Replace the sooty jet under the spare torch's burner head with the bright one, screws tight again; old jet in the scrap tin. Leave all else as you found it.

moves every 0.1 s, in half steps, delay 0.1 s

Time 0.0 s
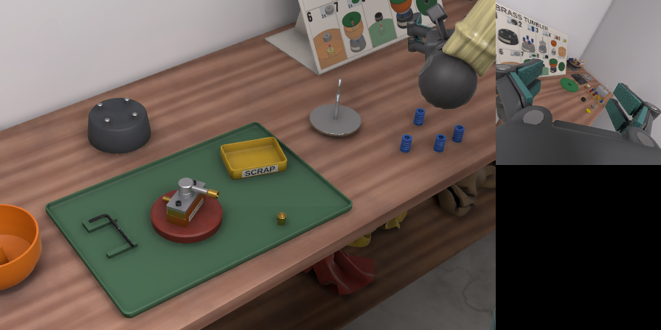C540 R594669557527511596595479476112e644563512

hold
B500500506
B500500521
R497500499 B500500538
R495500498 B500500549
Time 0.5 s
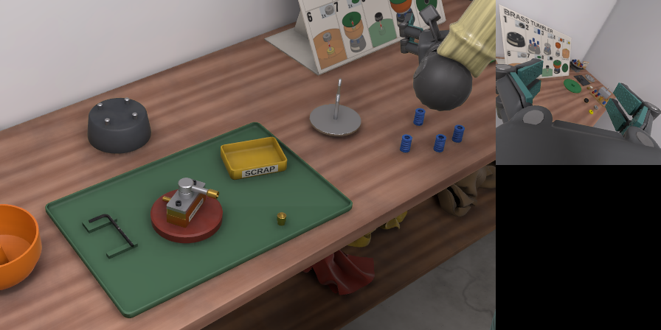C540 R585669554521511597596479482112e637563513

B500500550
B500500540
B500500523
hold
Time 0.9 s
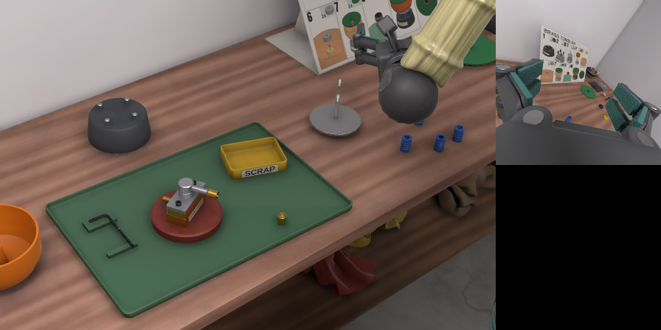C540 R566669548509511599597478493112e623563513

R503500501
R503500501
hold
hold
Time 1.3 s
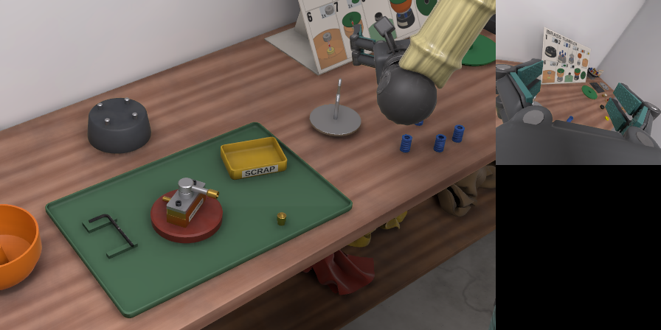C540 R566669548509511599597478493112e624563513

hold
R497500499
R491504500498498501500
R482508500496496500500
R473510500496492500500
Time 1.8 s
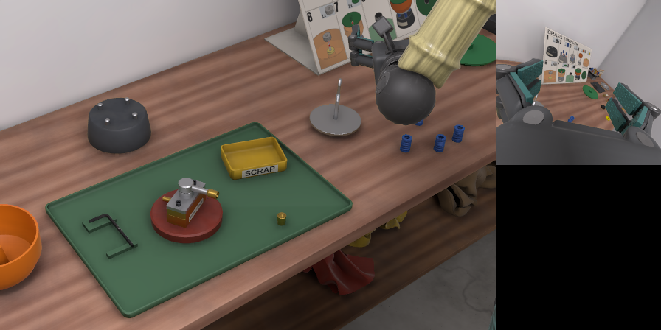C540 R564670548508512599598479495112e623563514

R463512499494490501500e489504501
R452516498491488500500e487504502
R443520498489484501500e486508507
R436522497487482502500e485510510
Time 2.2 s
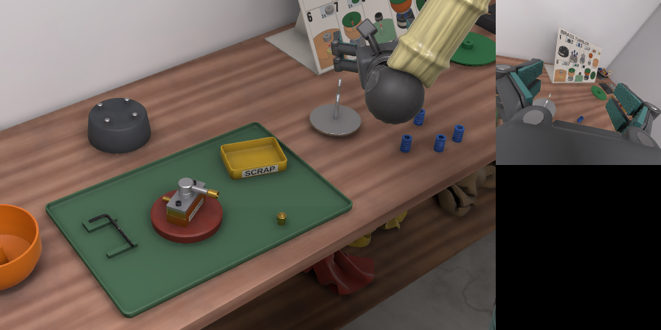C540 R554674548499518598598479505112e620565515

R427524493487480502500e482512509
R418526488487476500500e480514510
R407528485485472501500e480516513
R401528481485470501500e479516515
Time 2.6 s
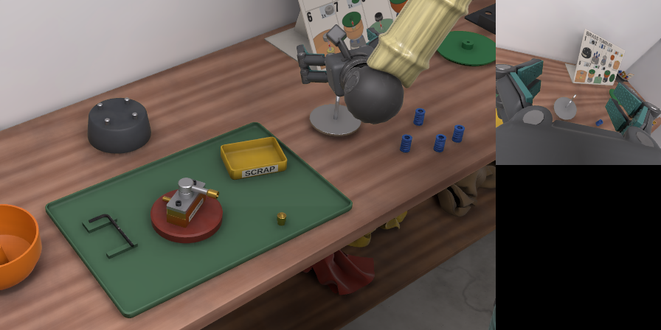C540 R537679546483528594596481523112e615568517

R395528475484468499500e477520516
R388528470484466499500e475520517
R382526462482462500500e473522518
R378524455482458500500e473524518
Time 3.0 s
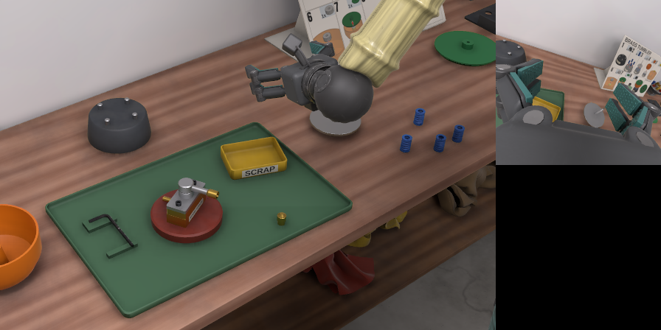C540 R512685540461539584587485547112e608572520

R376522447484456499500e472528519
R374520439486454498500e470532520
R374518430487452500500e469534523
R377514424487448500500e469536523
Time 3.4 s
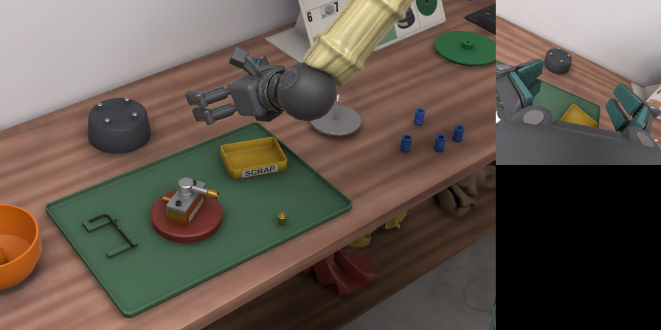C540 R485690528438547562567491574112e601578523

R381508417488446499500e469536523
R385504413491446500500e467540524
R392502407492444502500e466544526
R399500404494442501500
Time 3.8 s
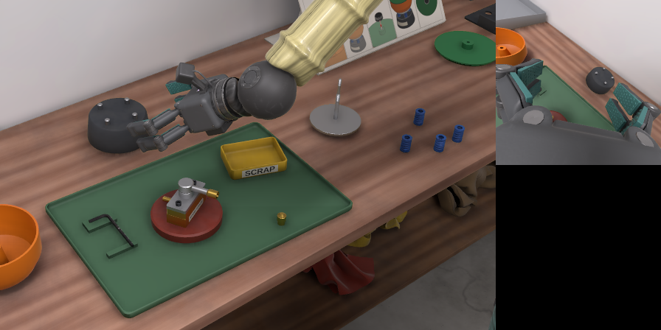C540 R460692509420551531533496594112e592586526

R408496404496442500500
R418494403496440502500
R429494406500440504500
R439492412500442504500
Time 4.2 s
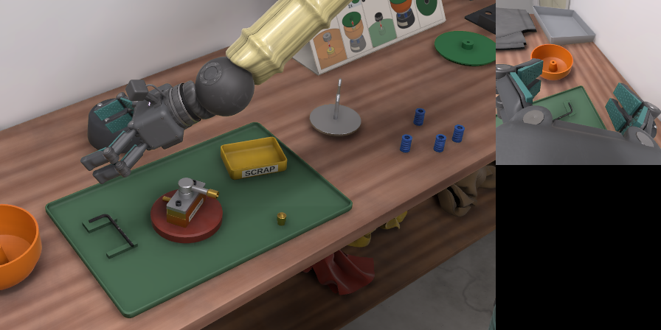C540 R441691489414551494491497600112e584596530

R449492414503442505500
R459492420505442504500
R469496431505444506500
R477498438507444505500
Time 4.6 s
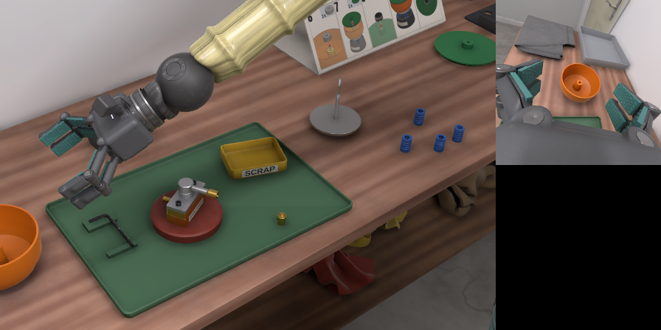C540 R431689472422550461452493587112e577607533

R484502447507446505500e468564516
R491502455508448507500e470568520
R498504465510448506500e472562515
R502504474512450505500e471558508
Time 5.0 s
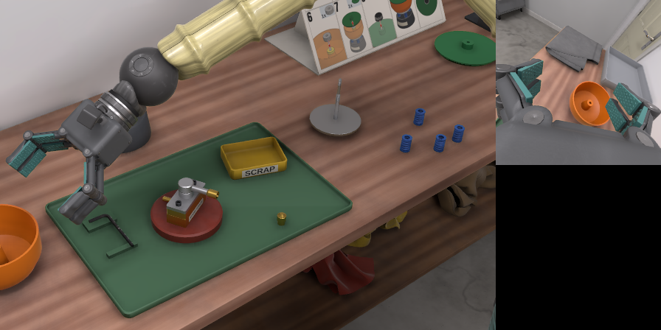C540 R429690462441551437422485561112e570619535

R507508483512452505500e471556506
R510512493512454505500e475552504
R513516503513458503500e476550501
R516518510512460501500e475550499
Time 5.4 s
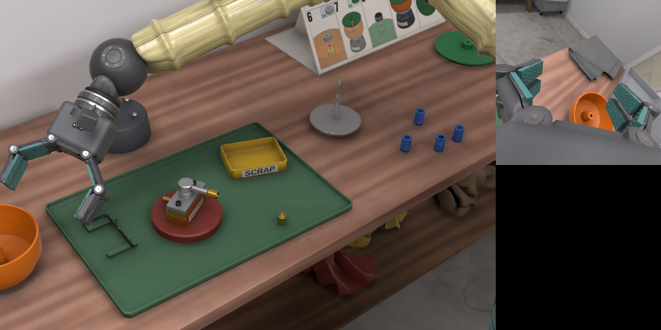C540 R431693460463556426407478529112e564630536

R517520516512460501500e477550498
R517522525512462501500e479548498
R520526530511466499500e480544497
R520526535512468496500e482544496
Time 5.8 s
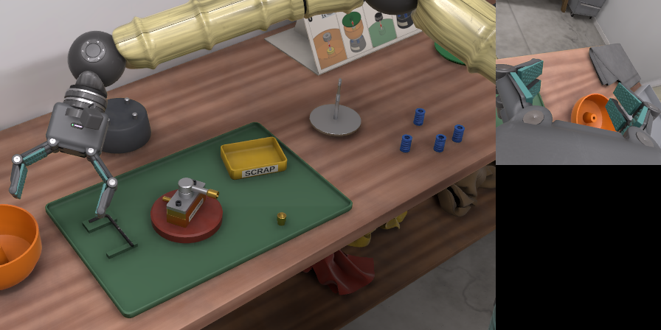C540 R435698466485563424403476500112e560641536

R522526538511468495500e483542493
R521526541511470495500e483542493
R521526541508474494500e486540494
R522524543508476494500e486536494
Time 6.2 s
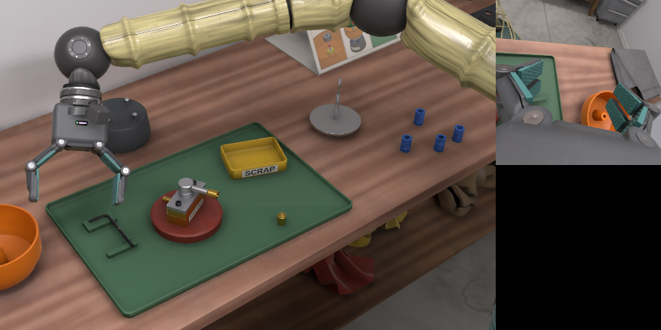C540 R440703475504568427405481477112e556650535

R523524544508476494500e487534493
R525522544507478492500e487532493
R523520540506482490500e487532493
R520520539506484490500e489530492
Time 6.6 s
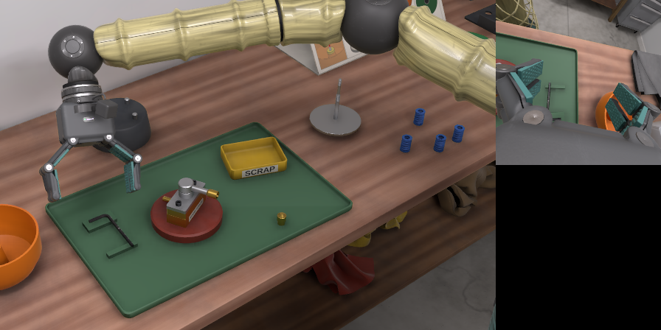C540 R446708485520571433409488461112e554657534

R519518537505484493500e490528494
R519514533504484494500e493526495
R520512530503488492500e490518494
R516512528503490492500e492516493
